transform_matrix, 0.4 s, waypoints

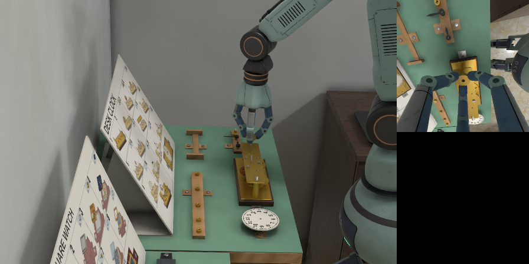R 283 -116 896, 0 0 -100, -76 64 0, 19, tips 0 -17 146, 16 9 146, -15 9 146. Base. Camera 469 1387 1687, -3 -89 -46, -100 1 4
matrix: -0.644 -0.765 0.002 0.283 -0.765 0.644 0.004 -0.116 -0.005 0.001 -1.000 0.896; gripper: 0.019; thumb: 0.000 -0.017 0.146; index: 0.016 0.009 0.146; middle: -0.015 0.009 0.146
base: 0.000 0.000 0.000

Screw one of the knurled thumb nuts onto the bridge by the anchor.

matrix: -0.639 -0.769 0.003 0.283 -0.769 0.639 0.004 -0.117 -0.005 0.000 -1.000 0.883; gripper: 0.004; thumb: 0.000 0.000 0.137; index: -0.006 -0.003 0.132; middle: 0.005 -0.004 0.133
